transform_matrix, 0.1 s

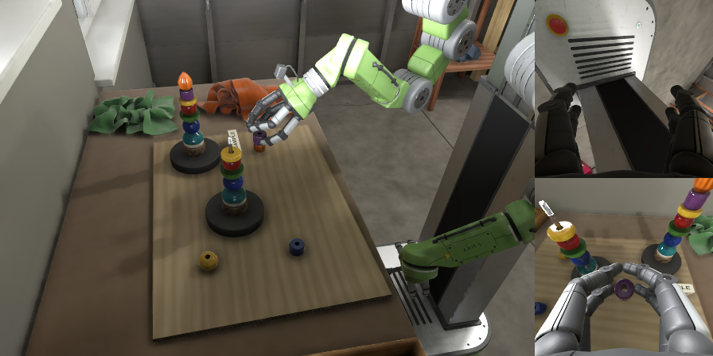R 518 -51 965, 80 9 -59, 12 -99 1, 0, tips 18 -8 145, 18 6 145, -18 22 146, -18 -21 147. L 88 67 508, -33 -46 -82, 4 -88 48, 126, tips 18 74 147, 18 -74 147, -18 -74 147, -18 74 147. Base. Camera 624 698 1489, -13 -74 -66, -99 17 0
right matrix: 0.589 0.116 0.800 0.518 0.074 -0.993 0.090 -0.051 0.805 0.006 -0.594 0.965; gripper: 0.000; thumb: 0.018 -0.008 0.145; index: 0.018 0.006 0.145; middle: -0.018 0.022 0.146; ring: -0.018 -0.021 0.147
left matrix: 0.944 0.035 -0.329 0.088 -0.127 -0.879 -0.460 0.067 -0.305 0.476 -0.825 0.508; gripper: 0.126; thumb: 0.018 0.074 0.147; index: 0.018 -0.074 0.147; middle: -0.018 -0.074 0.147; ring: -0.018 0.074 0.147
base: 0.000 0.000 0.000

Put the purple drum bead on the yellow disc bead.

right matrix: 0.575 0.236 0.783 0.534 0.139 -0.972 0.192 -0.020 0.806 -0.002 -0.592 1.008; thumb: 0.018 -0.001 0.142; index: 0.018 -0.003 0.141; middle: -0.018 0.008 0.142; ring: -0.018 -0.007 0.142
left matrix: 0.944 0.035 -0.329 0.088 -0.127 -0.879 -0.460 0.067 -0.306 0.476 -0.825 0.508
